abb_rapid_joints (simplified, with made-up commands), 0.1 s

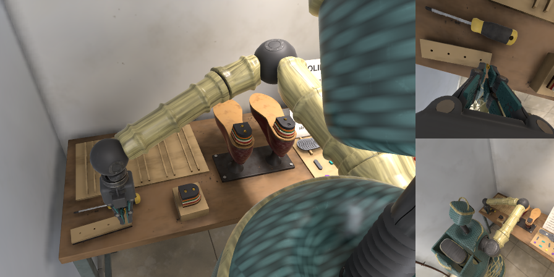R joints 97 9 74 110 -89 -74 -72, 540 192 75, 0 -1 -100, -14 -99 1, 8. Torso joints 640. Base. Camera 2 204 822, 66 -32 -67, -41 -91 3
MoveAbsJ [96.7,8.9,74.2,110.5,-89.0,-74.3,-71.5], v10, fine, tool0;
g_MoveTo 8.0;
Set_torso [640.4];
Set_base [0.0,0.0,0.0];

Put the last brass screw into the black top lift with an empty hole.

MoveAbsJ [98.9,13.7,74.9,114.6,-87.3,-75.2,-72.7], v300, fine, tool0;
g_MoveTo 6.2;
Set_torso [639.2];
Set_base [0.2,0.1,0.0];
